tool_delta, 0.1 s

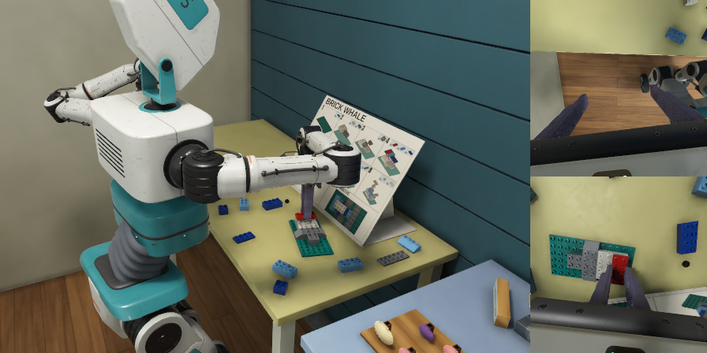R 141 734 1198, 0 100 0, -16 0 99, 24. L -397 596 1467, 0 100 0, 61 0 -80, 128. Base. Camera 1569, 1 45 89, 100 -1 0

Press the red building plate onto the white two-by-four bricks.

R500500506500500501476 L500500500 B500500500
